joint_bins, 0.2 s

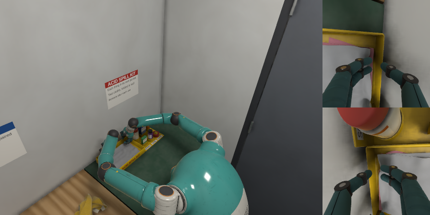R joints 99 42 -70 73 -116 73 56, 693 -105 74, 44 0 -90, -90 1 -44, 18, tips 0 -18 146, 12 17 146, -12 17 146. L joints 104 35 -74 65 -114 72 55, 702 63 74, 44 0 -90, 90 -2 44, 18, tips 0 18 145, 12 -17 147, -12 -17 146. Torso joints 419. Base. Camera -188 652 1117, 49 -68 -55, -80 -60 3

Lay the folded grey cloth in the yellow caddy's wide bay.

128 129 128 129 128 129 128 37 128 128 128 128 128 128 128 128 128 128 129 128 129 128 129 129 38 128 128 128 128 128 128 128 128 128 128 128 128 128
